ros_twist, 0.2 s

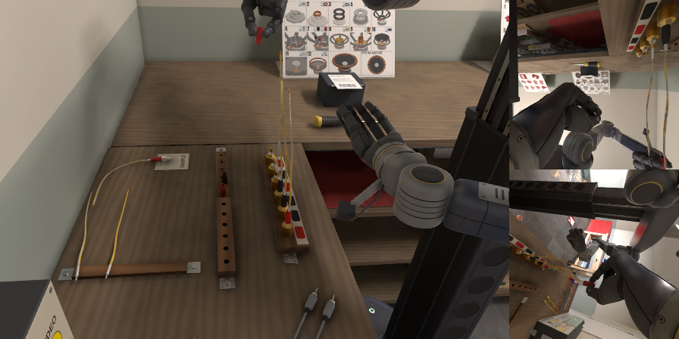R 349 -129 328, 27 76 -59, -95 32 -1, 0, tips 15 36 124, 16 57 126, 7 44 66, -10 41 59, -21 41 53. L 199 -59 196, 34 -82 46, 48 57 66, 0, tips 15 -41 123, 22 -51 126, 4 -50 125, -12 -51 122, -27 -53 109. Base. Camera 466 542 493, -14 -82 -56, -99 15 3

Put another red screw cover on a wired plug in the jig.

right_twist: {linear: {x: -0.119, y: 0.059, z: 0.018}, angular: {x: 0.04, y: 0.02, z: -0.25}}
right_gripper: {position: 0.000}
right_thumb: {thumb_x: 0.000, thumb_y: 0.000, thumb_z: 0.000}
right_index: {index_x: 0.000, index_y: 0.000, index_z: 0.000}
right_middle: {middle_x: 0.000, middle_y: 0.000, middle_z: 0.000}
right_ring: {ring_x: 0.000, ring_y: 0.000, ring_z: 0.000}
right_little: {little_x: 0.000, little_y: 0.000, little_z: 0.000}
left_twist: {linear: {x: 0.000, y: 0.000, z: 0.000}, angular: {x: 0.00, y: 0.00, z: 0.00}}
left_gripper: {position: 0.000}
left_thumb: {thumb_x: 0.000, thumb_y: 0.000, thumb_z: 0.000}
left_index: {index_x: 0.000, index_y: 0.000, index_z: 0.000}
left_middle: {middle_x: 0.000, middle_y: 0.000, middle_z: 0.000}
left_ring: {ring_x: 0.000, ring_y: 0.000, ring_z: 0.000}
left_little: {little_x: 0.000, little_y: 0.000, little_z: 0.000}
cmd_vel: {linear: {x: 0.000, y: 0.000}, angular: {z: 0.00}}
